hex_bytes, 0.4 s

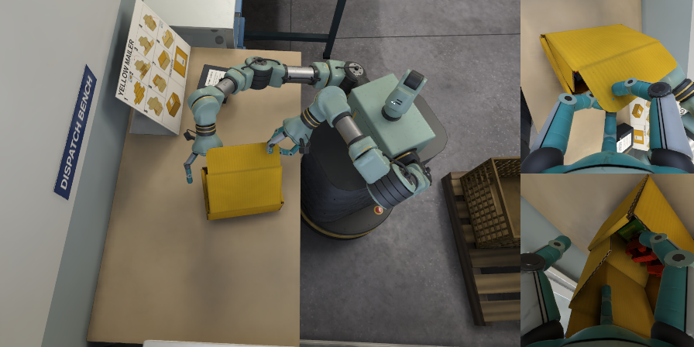R -148 1107 406, 2 77 -64, 93 21 29, 111, tips 0 -65 147, 58 24 147, -55 30 147. L 50 1030 457, -64 69 -33, -61 -72 -33, 13, tips 0 16 135, -9 -12 129, -13 0 134. Base. Camera 1278, 1 94 35, 100 -1 0

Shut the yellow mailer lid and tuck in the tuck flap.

7369069FF6827E45C52008008008008048427F77F781C7F8805800800800800800FFF80080F80E81E82580D8108047CE800800800
